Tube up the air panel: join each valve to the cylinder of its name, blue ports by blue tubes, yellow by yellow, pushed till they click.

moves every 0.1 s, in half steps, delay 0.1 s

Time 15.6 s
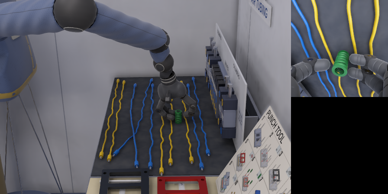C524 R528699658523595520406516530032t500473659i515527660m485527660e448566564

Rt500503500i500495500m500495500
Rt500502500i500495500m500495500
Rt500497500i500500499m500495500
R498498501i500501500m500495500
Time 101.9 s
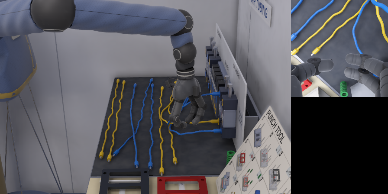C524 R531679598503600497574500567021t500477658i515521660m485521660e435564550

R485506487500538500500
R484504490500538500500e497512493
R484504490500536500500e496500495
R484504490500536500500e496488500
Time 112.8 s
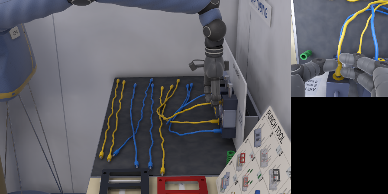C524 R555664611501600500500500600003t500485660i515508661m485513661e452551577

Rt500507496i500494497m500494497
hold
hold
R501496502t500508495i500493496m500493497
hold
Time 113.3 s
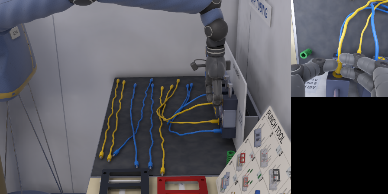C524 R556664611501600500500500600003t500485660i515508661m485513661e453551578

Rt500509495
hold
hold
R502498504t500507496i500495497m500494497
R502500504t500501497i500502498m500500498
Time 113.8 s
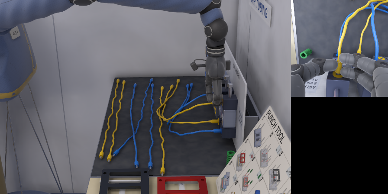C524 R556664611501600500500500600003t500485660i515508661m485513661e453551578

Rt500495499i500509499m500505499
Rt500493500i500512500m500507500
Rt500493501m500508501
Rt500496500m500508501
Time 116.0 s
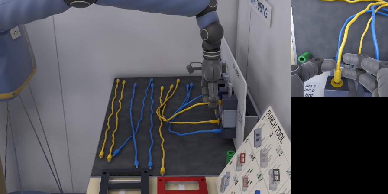C524 R553666611501600500500500600010t500483659i515515660m485516660e451551575

Rt500504500i500495500m500499500
Rt500504500i500494500
Rt500500499i500494499m500500499
Rt500499499i500493499
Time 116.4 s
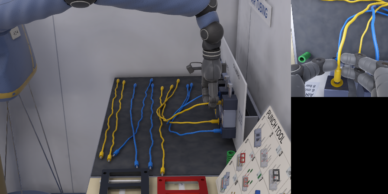C524 R553666611501600500499500600005t500485659i515511661m485514661e451551575

Rt500503498i500497497m500497498
Rt500506498i500497497m500496498
Rt500507497i500496497m500495498
hold
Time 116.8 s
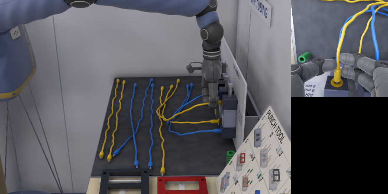C524 R553666611501600500500500600004t500485659i515509661m485513660e451551575

hold
R496496502
hold
hold
R499496503
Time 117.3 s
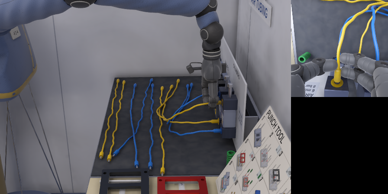C524 R553666611501600500500500600003t500485659i515509661m485513660e451551575

R501496502
R499494503
R499490503
R499488503
hold
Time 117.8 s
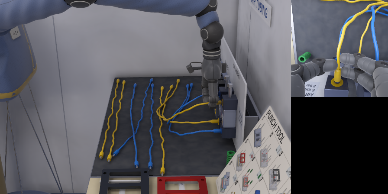C524 R553666611501600500500500600003t500485659i515509661m485513660e451551575

hold
hold
hold
R505494502t500509495i500493496m500492496
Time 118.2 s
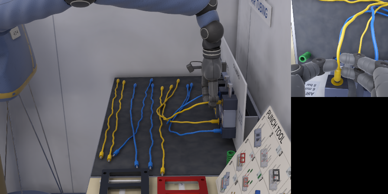C524 R553665611501600500500500600003t500485659i515509661m485513661e451551575

R509492500t500513492i500490494m500489494
R512492501t500513492i500489494m500488494
R516494501
R519494502
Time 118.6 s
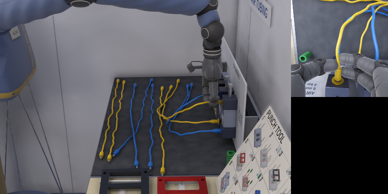C524 R553665611501600500500500600001t500487658i515507660m485513660e451551576

R521494503
R519494502t500513492
hold
hold
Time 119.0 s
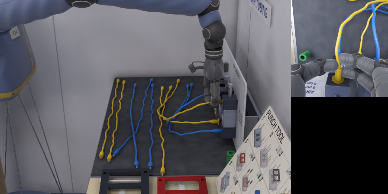C524 R555665611501600500500500600001t500487658i515507660m485513661e452552577

hold
R511492504
R504492505e504496509
R498492505
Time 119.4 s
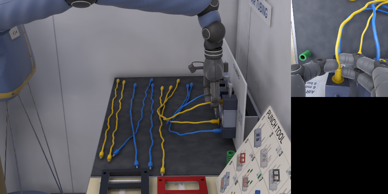C524 R555665611502600500500500600001t500487658i515507660m485513661e452552576

R494492505
hold
R495492504
hold
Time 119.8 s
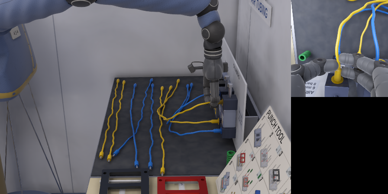C524 R554666611502600500500500600000t500487658i515507660m485513661e451551576

hold
R497492503
R499492503t500508494i500496496m500493495
R499492503t500498498i500506499m500501498
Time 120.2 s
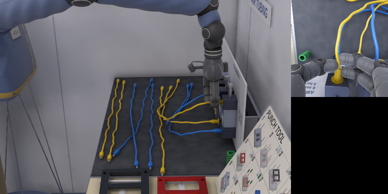C524 R554665611501600500500500600001t500487658i515507660m485513661e451551576

R497488503t500492500i500513500m500507499
R486478502t500491500i500513500m500508499
R472468497t500493501i500509501
R457468487500504500500t500497501i500504501
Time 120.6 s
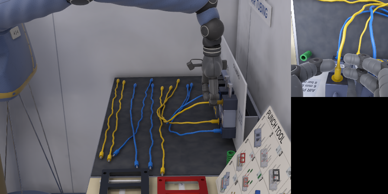C524 R553662611501600500500500600018t500479658i515519659m485519660e450549575

R450470477500512500500i500501500m500501500
R449480471500524500500t500501500
R453492471500532500500i500499500e470506459
R458502471500536500500e472508462
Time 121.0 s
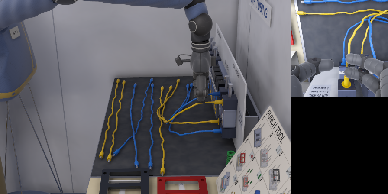C524 R541658605502600500516500599021t500478659i515521660m485521660e440547563

R461506472501538502500
R464510475501538502500
R468510473500536500500
R469512475500536500500
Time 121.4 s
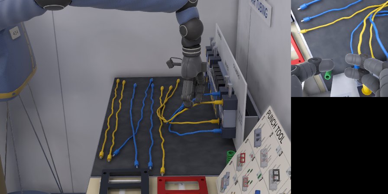C524 R535660599502600499540500592020t500478659i515520660m485521660e436549557

R471514476500538500500
R472516478500538500500
R475516479500536500500e485518478
R475516479499536498500e486518480
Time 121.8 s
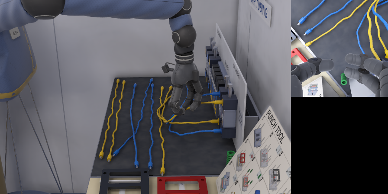C524 R528664593502600499566500575020t500478659i515520660m485521660e430554549

R475516479499536498500e485522478
R475518479500538500500e486522480
R476518478500538500500
R476520478500536500500
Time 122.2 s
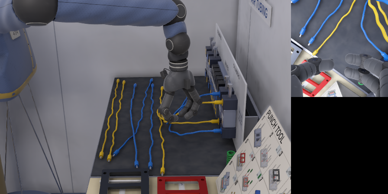C524 R523669588502600498585500553020t500478659i515520660m485521660e425558544

R476522478500536500500
R477524480500536500500
R477524480498536501500
R475528479498538501500e488522484
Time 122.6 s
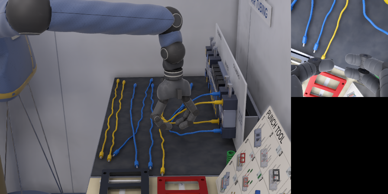C524 R519674583501600498595500531020t500478659i515520660m485521660e423561541

R475532479499538498500e485520483
R476534476499536498500e484526481
R475538474500534500500
R477544475500526500500
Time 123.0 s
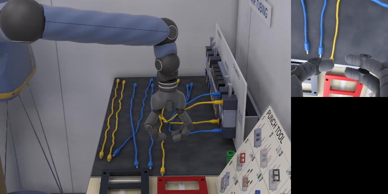C524 R513683577500600497600500500020t500478659i515520660m485521660e418567536

R478550477500516500500
R482546484
R487540491
R493530494e504514500
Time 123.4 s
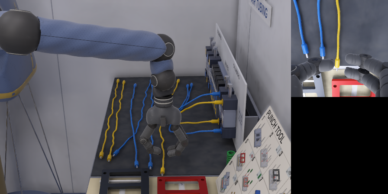C524 R510694573500600497600500493020t500478659i515520660m485521660e416573533

R496520500
R499508503
hold
hold
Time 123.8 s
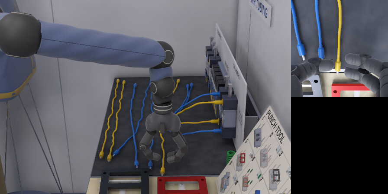C524 R510697572500600497600500493020t500478659i515520660m485521660e416574533

R496496502
R496498502
R496504502
R496512500
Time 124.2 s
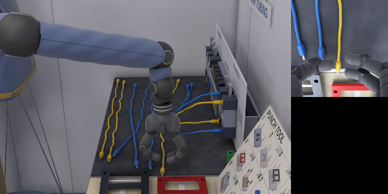C524 R509698572500600497600500493020t500478659i515520660m485521660e416575533

R497520499
R498522501
R499518503499498498500
R501514502
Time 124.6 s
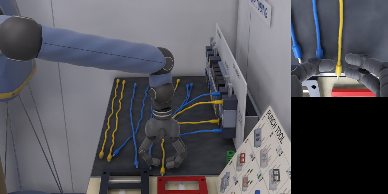C524 R509702572500600497600500493020t500478659i515520660m485521660e417576533

R512506501500496500500
R526504499500494500500
R534502497499494498500e530500521
R530502499499494498500
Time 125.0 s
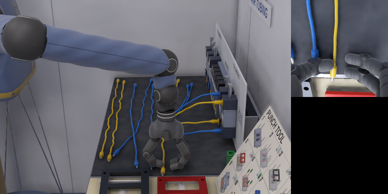C524 R513704572499600497600501496020t500478658i515520660m485521660e420577534

R510500502
R490502502499498498500
R486502502t500499500
hold
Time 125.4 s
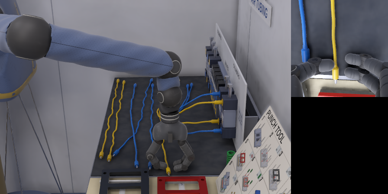C524 R515705572500600496600500499020t500478659i515520660m485521660e422577536

hold
Ri500501500
Rt500501500
hold
